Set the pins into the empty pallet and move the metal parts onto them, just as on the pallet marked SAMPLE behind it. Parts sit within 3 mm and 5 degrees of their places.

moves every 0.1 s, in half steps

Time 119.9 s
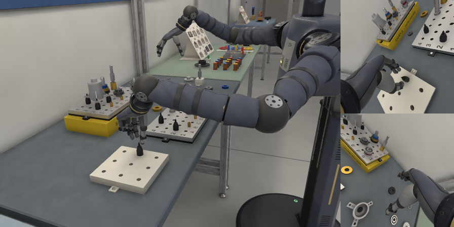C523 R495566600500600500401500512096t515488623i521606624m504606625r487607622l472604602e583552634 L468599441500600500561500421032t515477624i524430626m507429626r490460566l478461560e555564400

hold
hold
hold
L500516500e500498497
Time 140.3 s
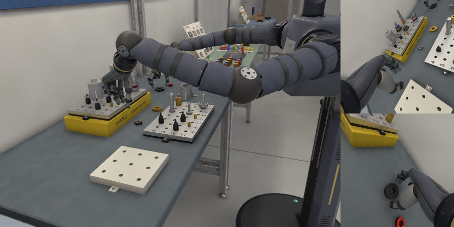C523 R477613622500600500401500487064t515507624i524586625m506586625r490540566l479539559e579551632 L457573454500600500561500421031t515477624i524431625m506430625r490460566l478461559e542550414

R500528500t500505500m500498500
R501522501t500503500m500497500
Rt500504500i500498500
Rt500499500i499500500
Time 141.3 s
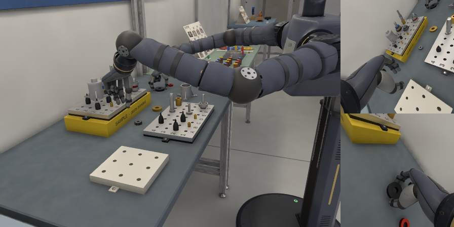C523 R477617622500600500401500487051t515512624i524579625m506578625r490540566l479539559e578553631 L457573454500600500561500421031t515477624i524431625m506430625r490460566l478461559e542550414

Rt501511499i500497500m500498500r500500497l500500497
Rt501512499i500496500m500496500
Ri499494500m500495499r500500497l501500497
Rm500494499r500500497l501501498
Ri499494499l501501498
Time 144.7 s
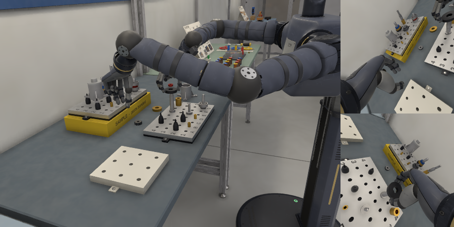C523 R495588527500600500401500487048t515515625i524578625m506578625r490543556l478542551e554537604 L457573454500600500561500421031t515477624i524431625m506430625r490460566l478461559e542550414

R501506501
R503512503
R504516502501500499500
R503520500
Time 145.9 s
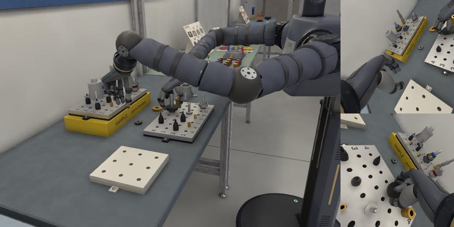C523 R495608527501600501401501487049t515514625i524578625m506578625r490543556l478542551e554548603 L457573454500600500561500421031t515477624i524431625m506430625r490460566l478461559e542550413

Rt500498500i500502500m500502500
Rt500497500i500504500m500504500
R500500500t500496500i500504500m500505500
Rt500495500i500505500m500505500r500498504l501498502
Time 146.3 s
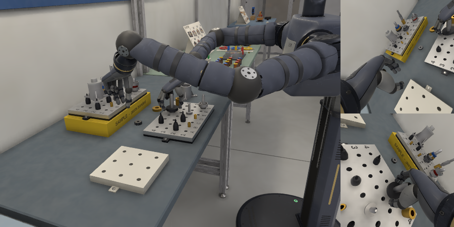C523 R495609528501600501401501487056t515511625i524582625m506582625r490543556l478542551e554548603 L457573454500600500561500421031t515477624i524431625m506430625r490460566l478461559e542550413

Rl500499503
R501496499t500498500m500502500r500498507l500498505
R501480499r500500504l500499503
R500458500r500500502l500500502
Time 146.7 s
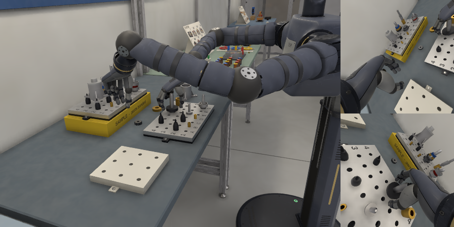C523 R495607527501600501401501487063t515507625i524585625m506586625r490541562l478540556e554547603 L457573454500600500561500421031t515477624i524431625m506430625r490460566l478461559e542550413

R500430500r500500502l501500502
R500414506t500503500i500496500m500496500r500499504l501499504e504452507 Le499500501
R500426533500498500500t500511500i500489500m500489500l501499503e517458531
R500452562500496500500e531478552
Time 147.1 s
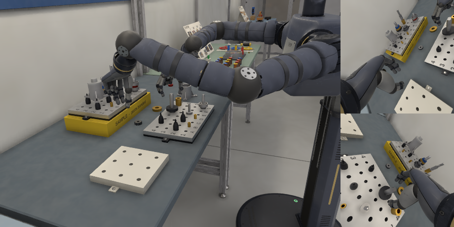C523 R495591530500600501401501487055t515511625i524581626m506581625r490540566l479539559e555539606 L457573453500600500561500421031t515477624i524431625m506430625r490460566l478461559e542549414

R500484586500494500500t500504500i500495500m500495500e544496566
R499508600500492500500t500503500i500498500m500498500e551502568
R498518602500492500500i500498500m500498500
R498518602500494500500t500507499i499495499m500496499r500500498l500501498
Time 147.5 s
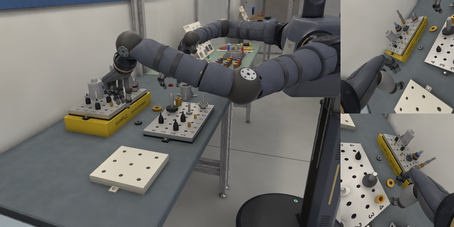C523 R494591551500600501402500481042t515518625i524575626m506575625r490540566l479539560e566539621 L457573454500600500561500421031t515477624i524431625m506430625r490460566l478461559e542550414

R501520602500494500500t500502500i500499500m500499500r499500500l500501500
R499520603500494500500i500501500m500501500l500500501
R499520603499494499500r500500501e552506542
R498520602500492500500t500499500e551500538
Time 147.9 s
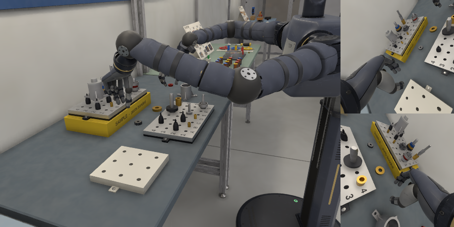C523 R494595574500600501403501477039t515520625i524574625m506574625r490540566l479539560e578542632 L457573454500600500561500421031t515477624i524431625m506430625r490460566l478461559e542550414

R498520602500492500500
R501520602500494500500
R499518603500494500500
R498518602500494500500
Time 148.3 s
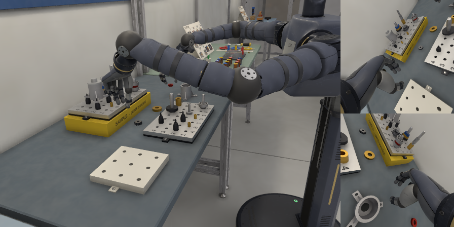C523 R494600597500600501404501471040t515519625i524574625m506574625r490540566l479539560e588544638 L457573454500600500561500421031t515477624i524431625m506430625r490460566l478461559e542550414

R498520602500494500500
R498520602500492500500
R499520603500492500500e517508506
R499520600500494500500e504508502
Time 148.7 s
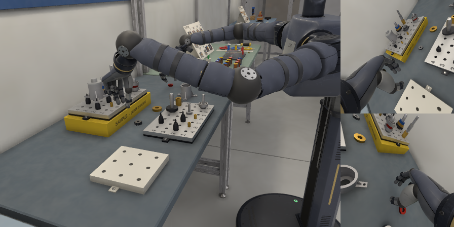C523 R493603617501600500406501467040t515519625i524574625m506574625r490540566l479539560e593546641 L457573454500600500561500421031t515477624i524431625m506430625r490460566l478461559e542550414

R498522596501494501500e499514499
R500528586501494501500e493518495
R500528562500496500500e489514494
R498524534500496500500e486512494
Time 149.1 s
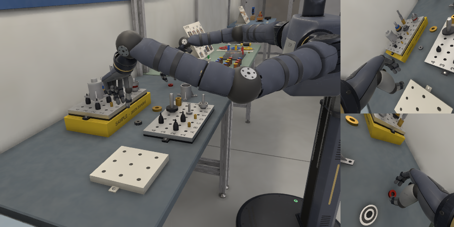C523 R493610638500600500407500463040t515519625i524574625m506574625r490540566l479539560e592549640 L457573454500600500561500421031t515477624i524431625m506430625r490460566l478461559e542550414

R501514513
hold
R500498500
hold
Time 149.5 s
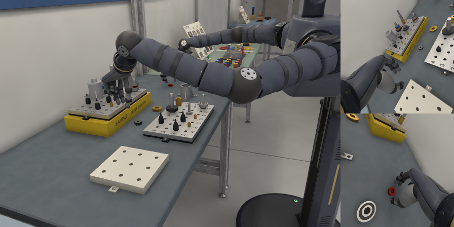C523 R493611640500600500408500462040t515519625i524574625m506574625r490540566l479539560e591551639 L457573454500600500561500421031t515477624i524431625m506430625r490460566l478461559e542550414

R500502500
R499516501
R499528501t500504500i500497500m500496500
R499528501t500505499i500498500m500498500r500500499l500500499
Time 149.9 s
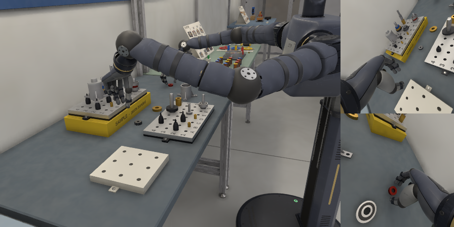C523 R493615640500600500408500462039t515520625i524573625m506574625r490540566l479539560e590552639 L457573454500600500561500421031t515477624i524431625m506430625r490460566l478461559e542550414

R500522500t500503500i500497500m500497500r499500500
Rt500504500r500500499
Rt500499500i500501500m500500501r500500501
R500504500i500500501m500499500
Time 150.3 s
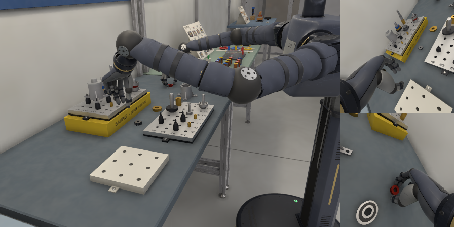C523 R493617640500600500408500462032t515524624i524571625m506571625r490540566l479539559e590553638 L457573454500600500561500421031t515477624i524431625m506430625r490460566l478461559e542550414

Rt500505500i500495500m500495500
Rt500504500m500495500
Rt500504500i500493500m500495500
Rt501500500i500494500m500495500r500500499
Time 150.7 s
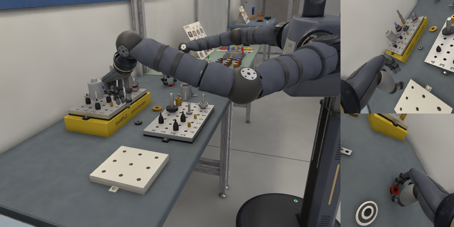C523 R492617640500600500408500462026t515526624i524567626m506566626r490540567l479539559e590553638 L457573454500600500561500421031t515477624i524431625m506430625r490460566l478461559e542550414

Rt500503499i500498499m500499499
Rt501508498i499497498m500498498r500500497l500500499
Rt501511498r500500497l501500497
Rt500509498m500497499r500500497
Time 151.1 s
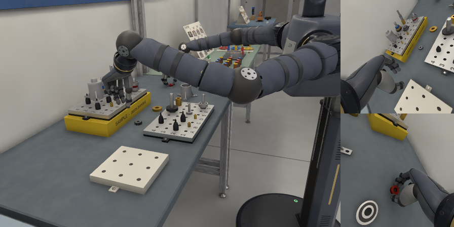C523 R493617640500600500408500462025t515526624i524566625m506565625r490540564l479539558e590553638 L458573454500600500561500421031t515477624i524431625m506430625r490460566l478461559e542550414

Rr500500497l501501497
Ri500496499r500500497
Rr500500497l500500498
Rr500500497l500500498
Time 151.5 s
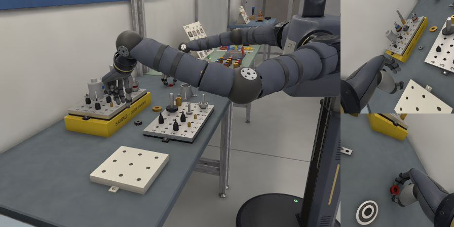C523 R493617640500600500408500462024t515527624i524566625m506565625r490540560l479540554e590553638 L457573454500600500561500421031t515477624i524431625m506430625r490460566l478461559e542550414

hold
R500494500r500501498l500501498
R500480500500498500500
R503454492500494500500
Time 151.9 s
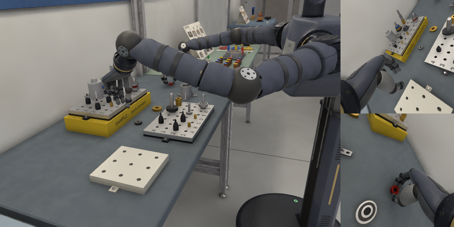C523 R493614640501600500408501461024t515527624i524566625m506566625r490541558l478541552e590553638 L457573454500600500561500421031t515477624i524431625m506430625r490460566l478461559e542550414

R510430475500488500500r500501498l500501499
R517426450500484500500
R525444426500482500500
R531464409500482500500r499502499e528480513
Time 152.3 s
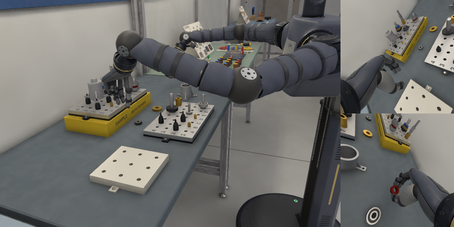C523 R496602629500600501413500451024t515527624i524566625m506566625r490541556l478542551e594548641 L457573454500600500561500421031t515477624i524431625m506430625r490460566l478461559e542550414

R534478404500484500500e526482511
R534486401500484500500e514490506
R536490400499482499500e508496503
R534488401497482500500e504496502
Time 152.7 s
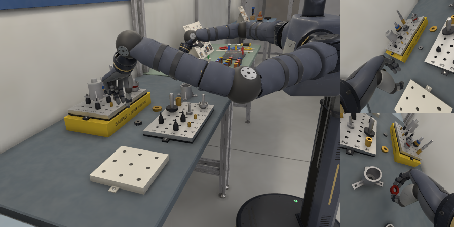C523 R505598605500600501421500439024t515527624i524566625m506566625r490543556l478542551e598545643 L457573454500600500561500421031t515477624i524431625m506430625r490460566l478461559e542550414

R534488401497482500500e496498498
R534488401499482499500e489494497
R536488400499482499500
R534488401500482500500
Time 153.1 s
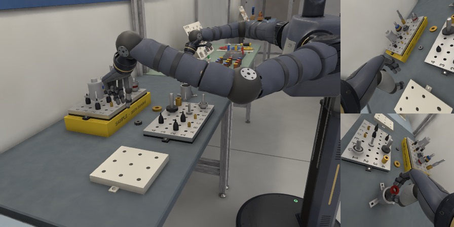C523 R513595583500600500430500429024t515527624i524566625m506566625r490543556l478542551e597544642 L457573454500600500561500421031t515477624i524431625m506430625r490460566l478461559e542550414

R533488400500482500500
R535488398499482499500
R536486400499484499500
R534488401500484500500e457488480
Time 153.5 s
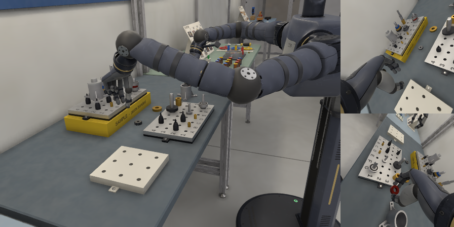C523 R521592561500600500440500420024t515527624i524566625m506566625r490543556l478542551e589544639 L457573454500600500561500421031t515477624i524431625m506430625r490460566l478461559e542550414

R534488401500482500500t502508498
R533490402500482500500
R533496405500484500500
R528504423499486499500
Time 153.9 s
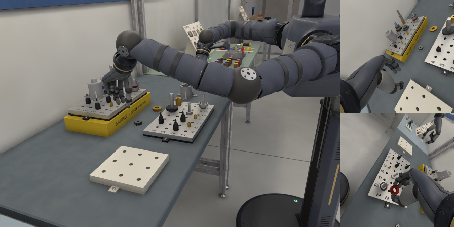C523 R528591539500600501451501413024t516527624i524567625m506566625r490543556l478542551e578542632 L457573454500600500561500421031t515477624i524431625m506430625r490460566l478461559e542550414

R519512450497490500500
R510514475
hold
hold
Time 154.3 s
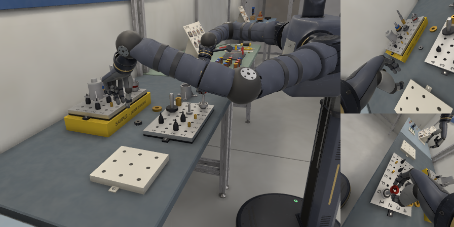C523 R530593535500600500453500411024t516527624i524567625m506566625r490543556l478542551e574543629 L457573454500600500561500421031t515477624i524431625m506430625r490460566l478461559e542550414

R500500500
hold
R501502501
R503508503501500499500t500508498
R503514503
R501518501
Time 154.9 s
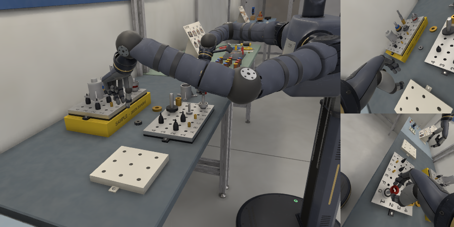C523 R530594535500600501453501411024t515527624i524567625m506566625r490543556l478542551e574544629 L457573454500600500561500421031t515477624i524431625m506430625r490460566l478461559e542550414

R500522500501500501500
R500530500
R500534500
R500536500e500508500
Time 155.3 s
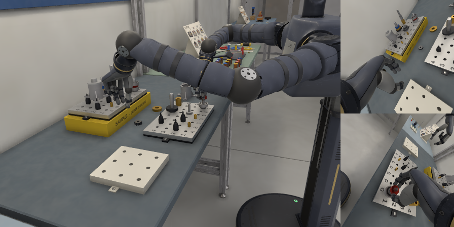C523 R530601535500600501453501411024t515527624i524567625m506566625r490543556l478542551e574547629 L457573454500600500561500421031t515477624i524431625m506430625r490460566l478461559e542550414

R500530500t500504500i499498500m500498500e500506500
R500518500t501500500i500499500m500499500
R501508501t500499500i500501500m500501500
R501502501t500498500i500503500m500503500
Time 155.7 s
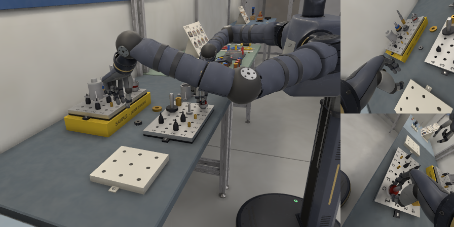C523 R530605535500600501453501411026t515526624i524567625m506566625r490543556l478542551e574548628 L457573454500600500561500421031t515477624i524431625m506430625r490460566l478461559e542550414

Rt500497500i500504500m500505500
Rt500495500i500505500m500507500r500499502l500499501
Rm500508500r501497503l500500503
Rm500507500r500499505l500499504
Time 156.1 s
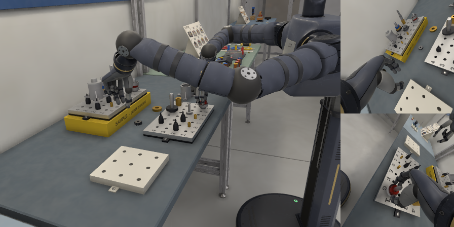C523 R530606535500600501453501411036t515521624i524573625m506573625r490541558l478541552e574548628 L457573454500600500561500421031t515477624i524431625m506430625r490460566l478461559e542550414

R500488500m500503500r500499504l501497504
R500468500m500499500l501498504
R500446506t500491500i500509500m500506500r500500502l501499504
R505428517t500490500i500510500m500508500r500500502
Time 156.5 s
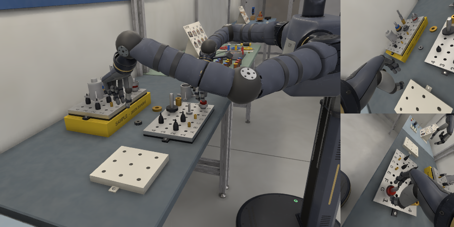C523 R530599536500600501453501412042t515519624i524575625m506576625r490541562l479539558e574546629 L457573454500600500561500421031t515477624i524431625m506430625r490460566l478461559e542550414

R509438543500504500500r500500502
R518472576499506499500r500500502
R521502597499506499500r500500502
R521516600500504500500r500500502e590500548
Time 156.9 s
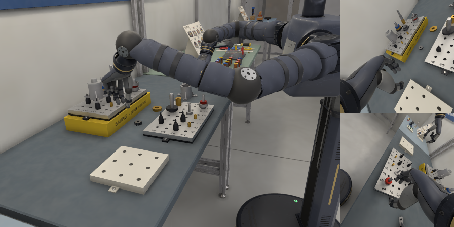C523 R533591548500600501451500413057t515511624i524583625m506583625r490541564l479539559e588543638 L457573453500600500561500421031t515477624i524431625m506430625r490460566l478461559e542550414

R521524597501504499500
R521524597501506499500
R521524597500506500500
R519524599500506500500
